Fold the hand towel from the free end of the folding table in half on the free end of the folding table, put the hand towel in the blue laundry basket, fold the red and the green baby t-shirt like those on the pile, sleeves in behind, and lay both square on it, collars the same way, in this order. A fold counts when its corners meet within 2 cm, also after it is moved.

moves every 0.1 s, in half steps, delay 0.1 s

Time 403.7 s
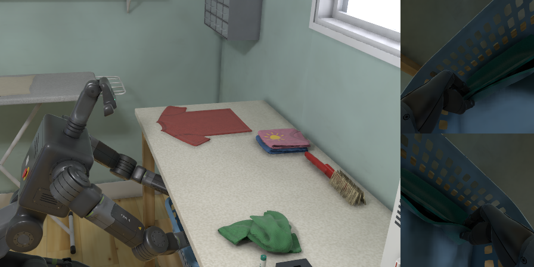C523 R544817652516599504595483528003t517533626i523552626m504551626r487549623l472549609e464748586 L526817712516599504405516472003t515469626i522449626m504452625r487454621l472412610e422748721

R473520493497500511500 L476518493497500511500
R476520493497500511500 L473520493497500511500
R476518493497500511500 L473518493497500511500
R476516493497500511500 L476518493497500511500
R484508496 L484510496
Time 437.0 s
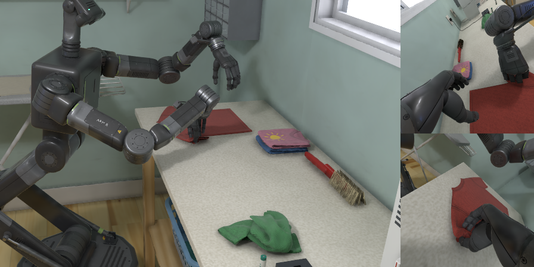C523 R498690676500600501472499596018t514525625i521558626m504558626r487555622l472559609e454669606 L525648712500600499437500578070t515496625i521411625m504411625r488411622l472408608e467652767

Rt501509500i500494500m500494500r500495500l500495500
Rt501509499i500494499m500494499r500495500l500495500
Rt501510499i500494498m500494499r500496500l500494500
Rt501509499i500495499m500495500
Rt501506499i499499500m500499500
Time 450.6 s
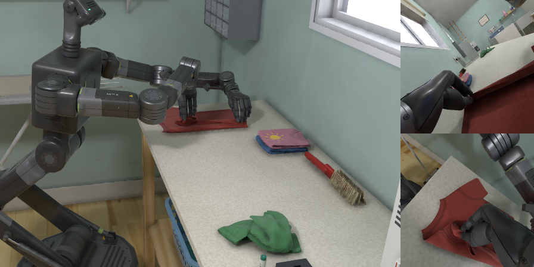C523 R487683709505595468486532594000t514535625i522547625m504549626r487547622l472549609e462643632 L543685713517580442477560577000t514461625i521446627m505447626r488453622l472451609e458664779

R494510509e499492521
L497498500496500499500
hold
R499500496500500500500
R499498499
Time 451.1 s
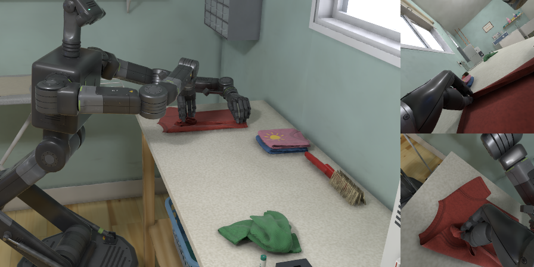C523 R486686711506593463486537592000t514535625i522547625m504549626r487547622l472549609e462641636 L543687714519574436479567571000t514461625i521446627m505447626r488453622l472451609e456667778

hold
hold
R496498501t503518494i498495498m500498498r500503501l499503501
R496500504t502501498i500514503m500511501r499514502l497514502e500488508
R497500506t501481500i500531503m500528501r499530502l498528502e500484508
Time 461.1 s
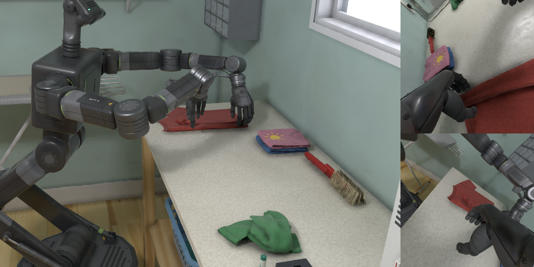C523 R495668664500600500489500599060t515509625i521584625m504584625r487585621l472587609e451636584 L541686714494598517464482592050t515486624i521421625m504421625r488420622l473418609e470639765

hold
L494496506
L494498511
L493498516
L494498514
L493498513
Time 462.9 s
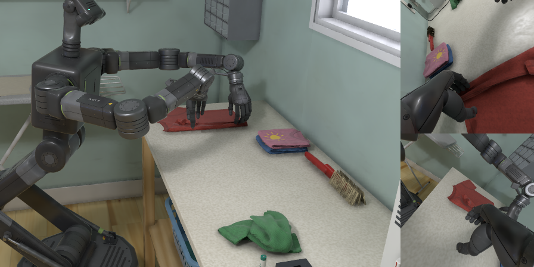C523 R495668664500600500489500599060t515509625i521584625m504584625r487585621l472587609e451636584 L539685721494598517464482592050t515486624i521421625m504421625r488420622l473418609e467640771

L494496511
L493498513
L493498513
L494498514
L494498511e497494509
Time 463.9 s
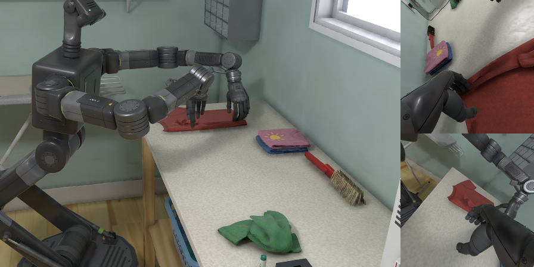C523 R495668665500600500489500599060t515509625i521584625m504584625r487585621l472587609e451636584 L537685726494598516464482592050t515486624i521421625m504421625r488420622l473418609e465639775

hold
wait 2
L499500499
L499502496
L499500493
L500498489
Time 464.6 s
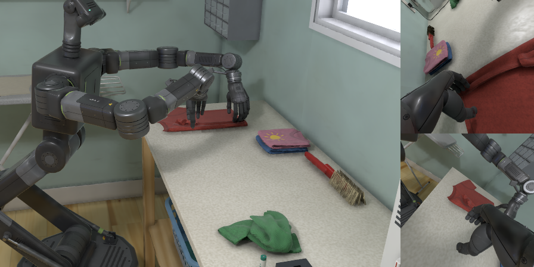C523 R495668664500600500489500599060t515509625i521584625m504584625r487585621l472587609e451636584 L537686725494598517464482592050t515486624i521421625m504421625r488420622l473418609e466639774

L501498487
L501498487
L501498487
L501496487
L500496489
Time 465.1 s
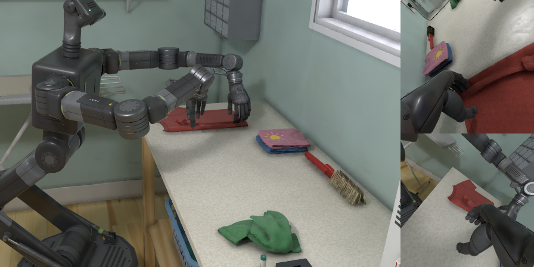C523 R495668664500600500489500599060t515509625i521584625m504584625r487585621l472587609e451636584 L538686722494598517464482592050t515486624i521421625m504421625r488420622l473418609e467639772

L500496489
L498492490
L497488494
L496486496
L494486497
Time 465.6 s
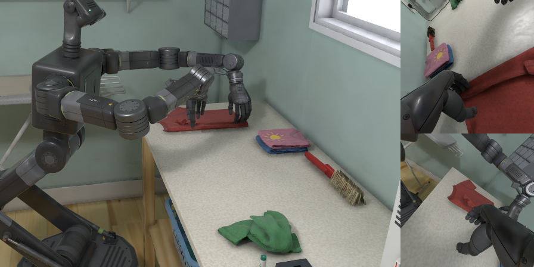C523 R495668664500600500489500599060t515509625i521584625m504584625r487585621l472587609e451636584 L539684720494598517464482592050t515486624i521421625m504421625r488420622l473418609e467639771

L494486497
L496486499
L497490497
hold
hold
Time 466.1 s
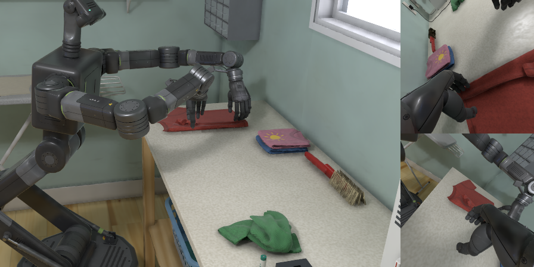C523 R495668664500600500489500599060t515509625i521584625m504584625r487585621l472587609e451636584 L538682720494598517464482592050t515486624i521421625m504421625r488420622l473418609e467638771

hold
R496504521506502500500t500506500i500494500m500494500r500494500l500494500 L493486507494502497500
R493510544511504500500t500512500i500488500m500489500r500488500l500488500 L489476514490504496500
R491514558511506500500t500512500i500488500m500488500r500488500l500488500 L485470519489504497500
R492512557511506500500t500511500i500488500m500488500r500488500l500488500e510512518 L485472519489504497500
R492514557513506501500t500510500i500490500m500490500r500490500l500495500e510512521 L486470517487504496500
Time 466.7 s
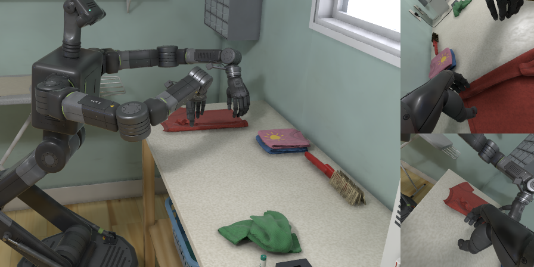C523 R495670672500600505491494599040t515519625i521574625m504574625r487575621l472576609e453639587 L537679722496599511466488593050t515486624i521421625m504421625r488420622l473418609e465638775

R491514555514506500500t500503500i500495500m500495500r500495500l500495500 L486470517489504494500
R491514555513506498500t500504500i500497500m500497500r500497500l501496500 L486470514490504496500
R492514554513506498500t500503499 L486472517489504497500
R492514554513506501500t501509498i500496499m500497499 L486470514489504497500
R493514552513506501500t500502500i500499500m500499500r500499500 L486472517489504497500
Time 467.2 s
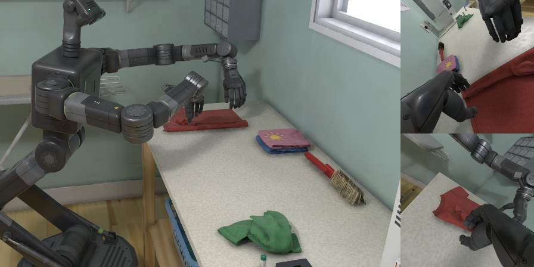C523 R493674687500599516496484599021t515528625i521564625m504565625r487565621l473567609e455643592 L534672726500600501469499595050t515486624i521421625m504421625r488420622l473418609e461638782

R492512554514506500500t500506499i500497500m500498500 L486470514489504497500
R491514550513504498500t499498501i500501501m500501501e507516521 L486472514490502496500
R492518534m500501500 L490480507494502497500
R495522517503502500500i500502500 L494492503
R496524507t500498500
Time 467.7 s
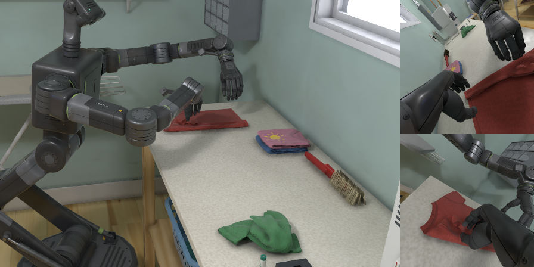C523 R491679701500597526500474597017t515531624i521563626m504564625r487564621l473566609e457648598 L531665730503600492472508596050t515486624i521421625m504421625r488420622l473418609e457638787

R496524504
R496522504
R494524506
R497520503
R499514501
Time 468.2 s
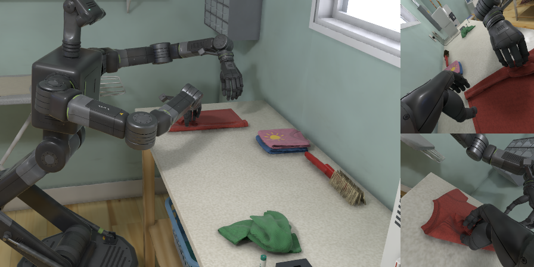C523 R490686703500596526501474596019t515530624i521564625m504564625r487564621l473566609e456652599 L531666730503600492472508596050t515486624i521421625m504421625r488420622l473418609e457638787

R499512499
R497512497
hold
hold
hold
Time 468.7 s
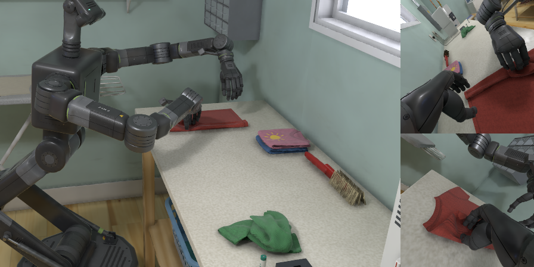C523 R490689703500596526501474596018t515531624i521564625m504564625r487564621l473566609e456654599 L531665730503600492472508596050t515486624i521421625m504421625r488420622l473418609e457638787

R499502504490500499500t501495501i500503500m500503500r500503500l500503500
R499504510480500500500t501488501i500509500m500509500r500509500l500509500
R497504511483500500500t501480500i500514500m500514500r500514500l500512500
R497504509489500500500t501474499i500516500m500514500r500515500l500516500
R496504504492500500500t501473498i500513500m500513500r500513500l500513500
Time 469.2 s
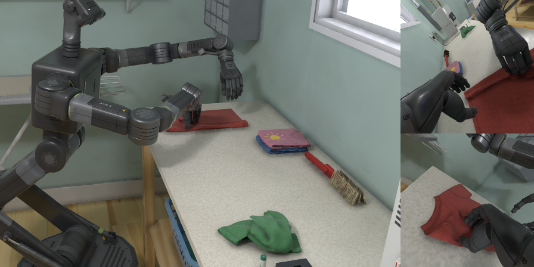C523 R491689705500599516501484599045t515518624i521578625m504578625r487578621l473580610e459649604 L531666730503600492472508596050t515486624i521421625m504421625r488420622l473418609e457638787

R497504503t500476498i500507500
R499506504496500501500t500483499m500504500
R499506504496500501500t500493500i500499500m500499500r500499500l500499500
R499504504497500500500t500510502i500495500m500497500r500493500l500493500
R499504504497500500500t500520501i500492499m500495499
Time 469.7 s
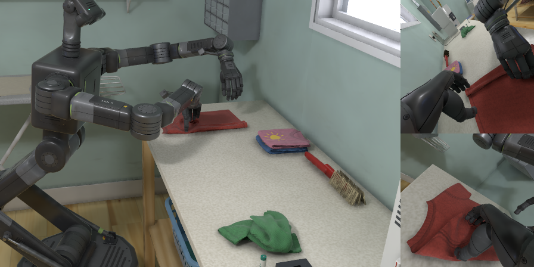C523 R491689707500599511501489599069t516499623i521583625m504584625r487583622l473585610e460647607 L531666730503600492472508596050t515486624i521421625m504421625r488420622l473418609e457638787

R497504506t500523500i500492499m500495499
R497504509499500499500t500518499i500494499m500495499r500496500l500497500
R497502509499500499500t500509499i500495500m500494500r500493500l500494500
R497502506t500503500i500496500m500494500r500492500l500492500
R497500503t500499501m500495501r500493500l500493500
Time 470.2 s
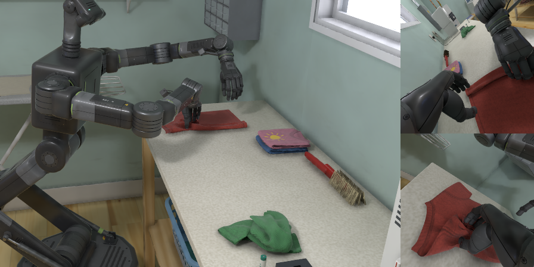C523 R491689708500600509501491600038t516522623i521573625m504576624r487574622l473576610e460646609 L531666730503600492472508596050t515486624i521421625m504421625r488420622l473418609e457638787

Ri500498501r500495500l500495500e501496504
Rm500497500r500496500l500496500
Ri500498500m500497500r500496500l500496500
Ri500498500m500497500r500496500l500496500
hold
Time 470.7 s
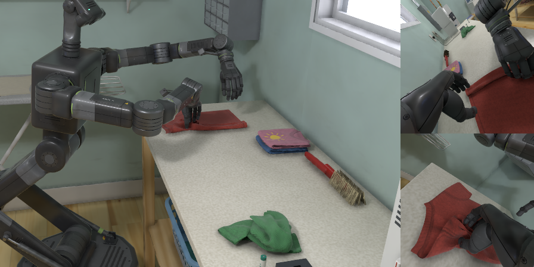C523 R491689709500600509501491600034t515521624i521570625m504570625r487566622l472567610e461645610 L531665730503600492472508596050t515486624i521421625m504421625r488420622l473418609e457638787

Rr500498500
Ri500499500m500499500l500499500
R497502494
R497502492i500501500m500501500r500504500l500504500
R497502489i500503500m500504500r500508500l500508500
R497502486i500503500r500508500l500509500
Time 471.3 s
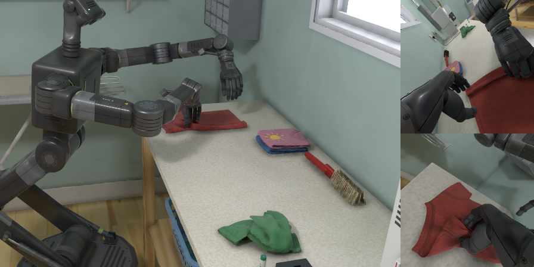C523 R491689708501600509501491600033t516522624i521570625m504569625r487566622l472568610e460645609 L531666730503600492472508596050t515486624i521421625m504421625r488420622l473418609e457638787

R497502483t499498500i500503500
R497502483
R498500484t499497501
R497500486
R497502486t500496501i500499500
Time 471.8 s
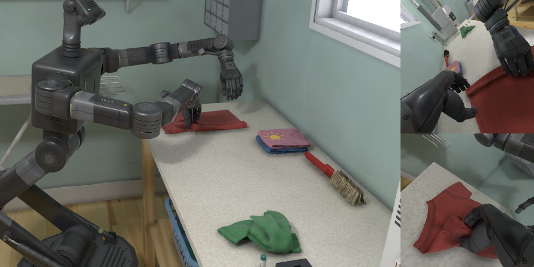C523 R491689705501600509501491600036t515522624i521574625m504573625r487573622l472575610e460646606 L531665730503600492472508596050t515486624i521421625m504421625r488420622l473418609e457638787

R496502484
R497496486
R497488492t500496501
R499478496t500496500
R499474499t500499500
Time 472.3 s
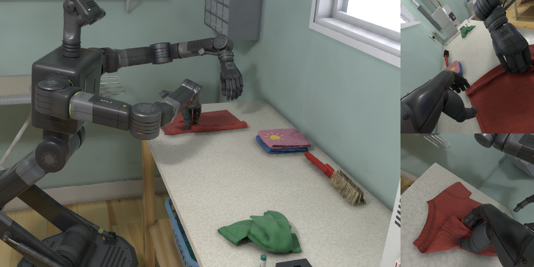C523 R490688703500600509501491600039t515519625i521573625m504573625r487573622l472575610e459645604 L531666730503600492472508596050t515486624i521421625m504421625r488420622l473418609e457638787

R499470493500496500500t500502500
R500468480500492500500
R502464469500490500500t500502500
R504466465500490500500e497484486
R502466466500490500500
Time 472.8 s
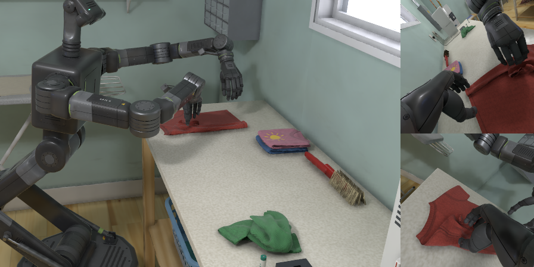C523 R491679698500600509495491599037t515521625i521573625m504573625r487573622l472576610e459642602 L531666730503600492472508596050t515486624i521421625m504421625r488420622l473418609e457638787

R502466466499488501500
R501472473499490501500
R500484486
hold
hold
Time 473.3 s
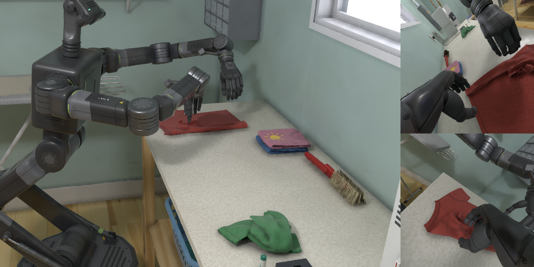C523 R492674693499600509489491599037t515521625i521573625m504573625r487573622l472576610e458640600 L531665730503600492472508596050t515486624i521421625m504421625r488420622l473418609e457638787

R498492476499502499500 L484500493t500496500i500503500m500503500r500503500l500503500
R501486453496506499500 L472502486500502500500t500491500i500508500m500508500r500509500l500509500
R501482442494506500500 L464502482503502500500t500497500i500501500m501500500r500506500l500506500e487498516
R501482442494506500500 L463502481503502500500t500492500i500503500m500501500r500505500l500505500e489496514
R502482443493506499500 L464504482501504501500t500498500i500504500m500505500r500504500l500503500
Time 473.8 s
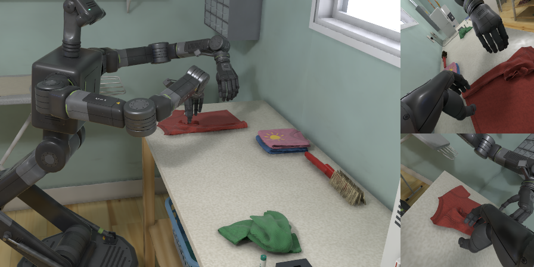C523 R493672684499600506492494600037t515521625i521573625m504573625r487573622l472576610e456639595 L526666727503600493473507596040t515480624i521425625m504425625r488427622l473425609e455639790

R501484445493506499500 L466506483501504501500t500497500m500505500r500504500l500504500
R501484445494506500500e483484466 L466504483t500498500i500504500m500505500
R501484445494506500500 L463504483503502500500t500496500m500501500l500501500
R504486456497510500500 L456510479504504501500t500489498i499505499m500502499
R508490469497512500500 L449514475t499500500i499500500m500501500
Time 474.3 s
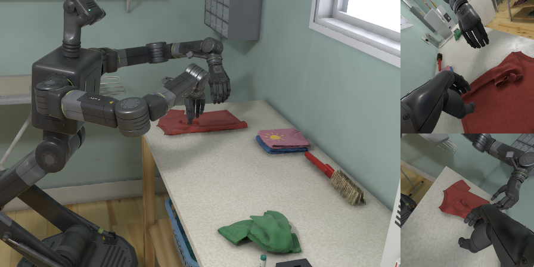C523 R494668669500600500499500600037t515521625i521573625m504573625r487573622l472576610e451634584 L516669723502600496476505597026t515472624i521432625m504431625r488431622l472429609e452639794

R510492476500514500500 L446520475503506500500t500496500i500503500m500503500
R510494479500514500500 L446520475503506500500t500505501i500498500m500500501
R508494477500514500500 L446520475501506501500i500499500e489500511
R510494476500514500500 L446518475501506501500m500499500
R510492476500516500500 L446518475503506500500
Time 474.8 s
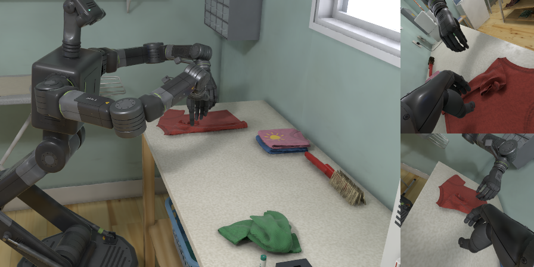C523 R497667663500600500512500599037t515521625i521573625m504573625r487573622l472576610e449634580 L502674716501600498481503598028t515474624i521432625m504432626r488431622l472429609e448640797

R508494477500516500500 L443520475504506501500
R508494477500514500500 L445520477504506501500
R507494479500512500500 L449518478501506501500
R506494486500508500500 L467510485
hold
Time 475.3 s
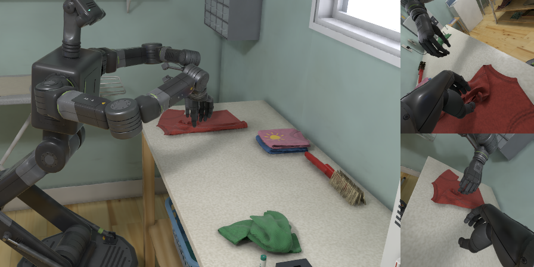C523 R500666658500600500523500597037t515521625i521573625m504573625r487573622l472576610e447633577 L490679711500600500485500599028t515475624i521432625m504432625r488431622l472429609e446642799

hold
hold
hold
L496508499
L494520500
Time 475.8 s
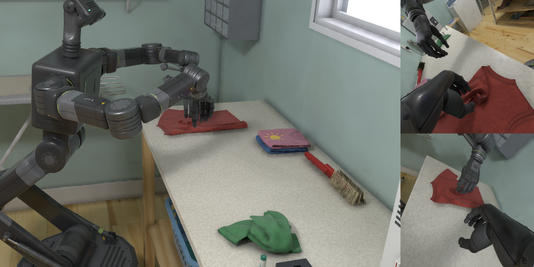C523 R500666658500600500523500597037t515521625i521573625m504573625r487573622l472576610e447633577 L490680711500600500485500599028t515475624i521432625m504432625r488431622l472429609e446642799

L496526501
L496524501
L496522501
L494522500501500499500
L496514501
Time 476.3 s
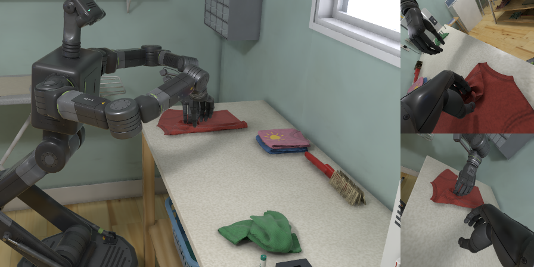C523 R500666658500600500523500597037t515521625i521573625m504573625r487573622l472576610e447633577 L489687711500600500485500599028t515475624i521432625m504432625r488431622l472429609e445645799

hold
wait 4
L497498500t500495500i500504500m500505500r500506500l500505500
L497498503
L496498504i500504500m500505500r500506500l500505500
L496498507t500496500i500504500m500505500r500506500l500505500
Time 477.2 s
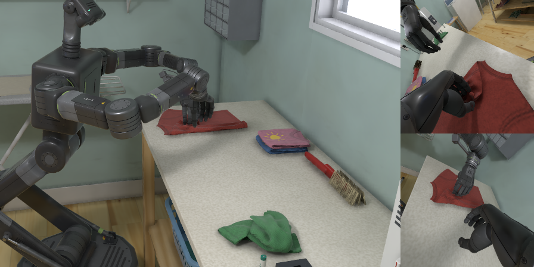C523 R500666658500600500523500597037t515521625i521573625m504573625r487573622l472576610e447633577 L489688712501600500485500599020t515471624i521435625m504436625r488436622l472434609e445645800

Li500504500m500505500r500506500l500505500
L497498506t500496500i500504500m500505500r500506500l500505500
L496498504t500496500i500504500m500505500r500506499l500505500
L494498506t500496500i500504500m500505500r500506499l500505500
Lt500496500i500504500m500505500r500506500l500505500
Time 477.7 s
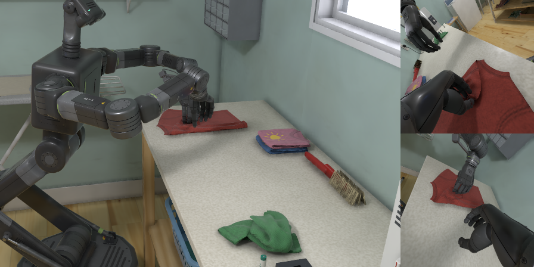C523 R500666658500600500523500597037t515521625i521573625m504573625r487573622l472576610e447633577 L488688713501600500485500599008t515465624i521441625m504444626r487446622l472442609e443645801

Lt499496500i500505500m500506500l501505500
L499496499t499496500i500505500m500506500r500505500l501505500
Lt500495500i500505500m500506500l500505500
Lt500494500i500505499l500504500
Lt500493500i500506499
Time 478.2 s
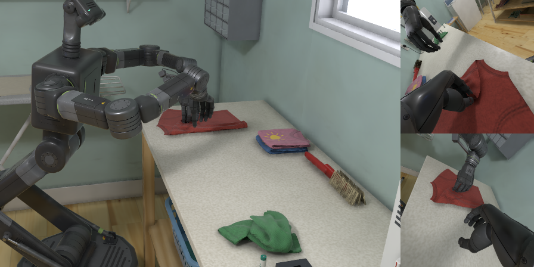C523 R500666658500600500523500597037t515521625i521573625m504573625r487573622l472576610e447633577 L488687714501600500485500599000t515462625i521447626m504451627r487453622l472449609e443645801

Lt500494498i500503499m500503498
Lt501489496i500506498m501505497
Lt501486495i499508497
L499498501494502500500
L497496506487504499500
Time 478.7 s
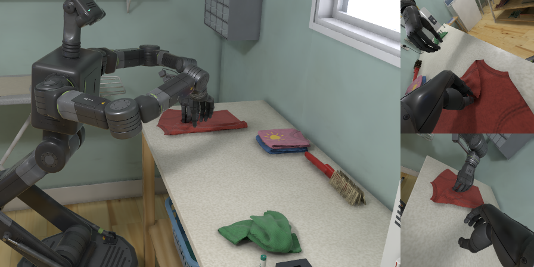C523 R500666658500600500523500597037t515521625i521573625m504573625r487573622l472576610e447633577 L488687714501600500485500599000t515461626i521448626m504451627r487453622l472451609e443645801

L497496509482506499500
L496496510479506499500
L494496509479506499500
L494496509479506499500
L496494507479508499500
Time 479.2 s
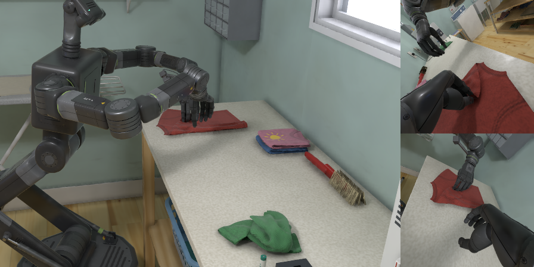C523 R500666658500600500523500597037t515521625i521573625m504573625r487573622l472576610e447633577 L488687715501599485490515598000t515461626i521448626m504451627r487453622l472451609e437647805

L497496509479508499500e480502512
L497496509480506497500
L497496509480506497500
L496498507479506499500
L496500507479506502500
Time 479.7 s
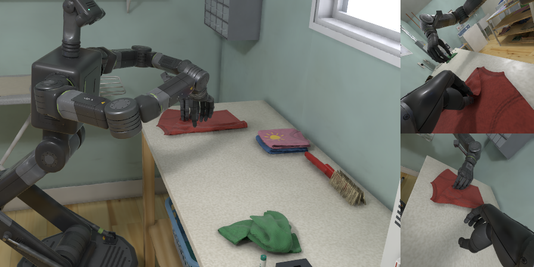C523 R500666658500600500523500597037t515521625i521573625m504573625r487573622l472576610e447633577 L487686717502594465497535593000t515461626i521448626m504451627r487453622l472451609e431649808

L496500507480506500500
L496502507482508502500
L496502507482508502500
L496502507482508502500
L497502506480506500500
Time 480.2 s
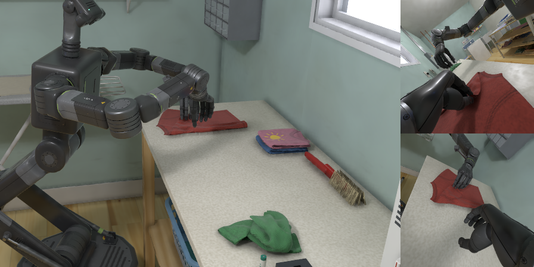C523 R500666658500600500523500597037t515521625i521573625m504573625r487573622l472576610e447633577 L487686719498587450502550587000t515461626i521448626m504451627r487453622l472451609e429652809

L497502506480506500500
L496502507482506502500
L496502507482508502500
L496502504486506500500
hold
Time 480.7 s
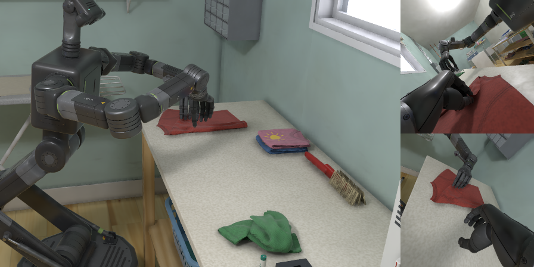C523 R500666658500600500523500597037t515521625i521573625m504573625r487573622l472576610e447633577 L486687720495577436506564576000t515461626i521448626m504451627r487453622l472451609e428656808

L499498499497500500500
hold
hold
L499496499t501487496
L497494500t500492497i500503499m500500498r500495501l499496500e500508497
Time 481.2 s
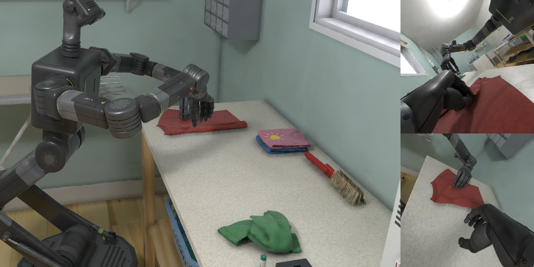C523 R500666658500600500523500597037t515521625i521573625m504573625r487573622l472576610e447633577 L486687720494574433507567574000t515461626i521448626m504451627r487453622l472451609e428657808

Lt500502499i500492501m500491499r500488501l499490501e497512497
L496494499t500509499i500488501m500488500r500484500l499483501
Lt500511500i500490499m500488500l500488500
L499492499t500508500i500493499m500492500r500493499l501495499e499508499
Li500498499r500497500l501497499
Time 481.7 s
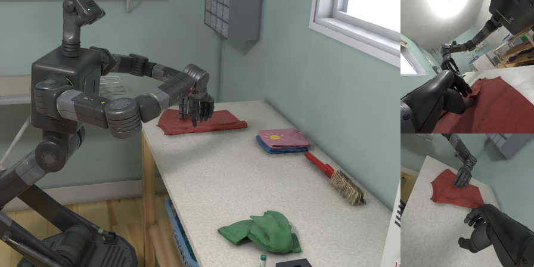C523 R500666658500600500523500597037t515521625i521573625m504573625r487573622l472576610e447633577 L486687721494574433507567574014t515468625i521438626m504439626r487438622l471436610e428659808

Lm500499500
hold
hold
L499496504510500498500
L499496510518498498500
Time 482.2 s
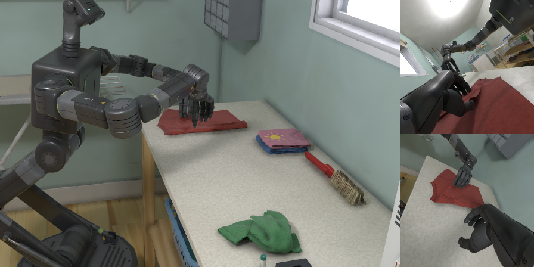C523 R500666658500600500523500597037t515521625i521573625m504573625r487573622l472576610e447633577 L486686721494576435507565575020t515471625i521436625m504436626r487435622l472433609e428659808

L497496514523496497500
L497496514524496498500
L497496514524498498500
L500496514523498497500
L500496514521496498500
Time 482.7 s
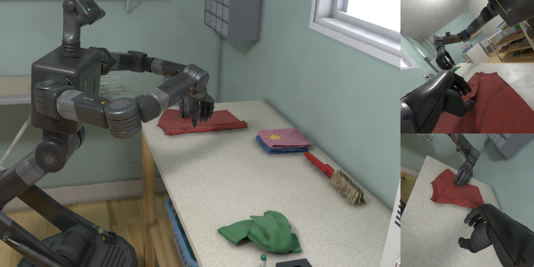C523 R500666658500600500523500597037t515521625i521573625m504573625r487573622l472576610e447633577 L486686726497588452506548587020t515471625i521436625m504436626r487435622l472433609e427654809

L499496516521496498500
L497494517521496498500
L497494517521498498500
L500496517521498498500
L502492516521496498500
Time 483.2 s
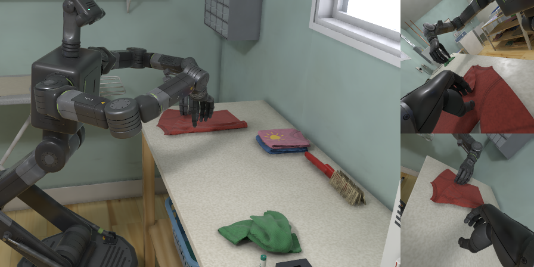C523 R500666658500600500523500597037t515521625i521573625m504573625r487573622l472576610e447633577 L486686731499594467504533594020t515471625i521436625m504436626r487435622l472433609e426651810

L510474510520490500500
L520452505517482500500
L525440503516480501500
L527438504516480501500
L527440504516480501500
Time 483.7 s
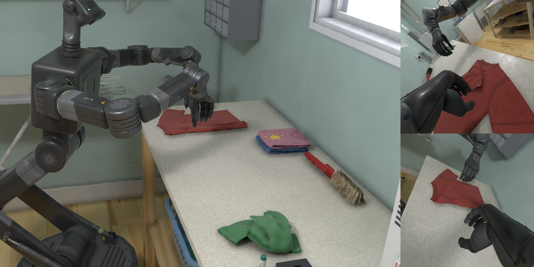C523 R500666658500600500523500597037t515521625i521573625m504573625r487573622l472576610e447633577 L492675734501599484490516598020t515471625i521436625m504436626r487435622l472433609e430647809

L525444503516480501500
L516464501511486500500
L506484500
hold
hold
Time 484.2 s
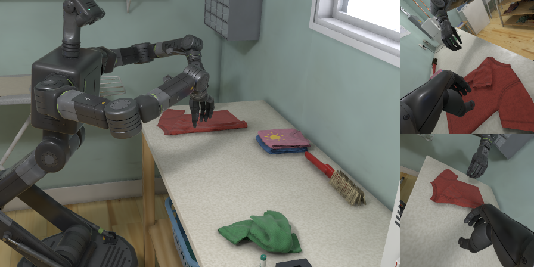C523 R500666658500600500523500597037t515521625i521573625m504573625r487573622l472576610e447633577 L496668735502600492480508598020t515471625i521436625m504436626r487435622l472433609e434644807

hold
L521506484504498501500t500505500i500495500m500495500r500495500l500495500e522500486
L548514471509494503500t500511500i500489500m500489500r500490500l500489500e551500466
L563518461511492503500t500511500i500489500m500489500r500490500l500489500
L563518461511492503500i500493500r500492500
L560518464511492503500r500496500
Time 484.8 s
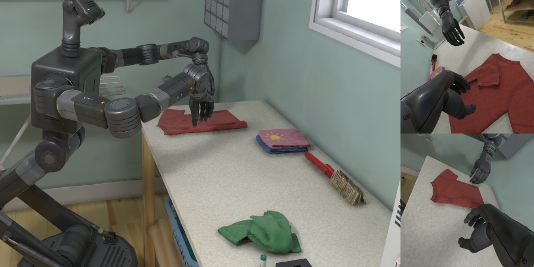C523 R500666658500600500523500597037t515521625i521573625m504573625r487573622l472576610e447633577 L506671730500600498476502597041t515481625i521425625m504425626r487425622l472422609e446645799

L559518465513492501500
L558516464513492501500
L559516463513492501500
L560518464513492501500
L562518465511492503500
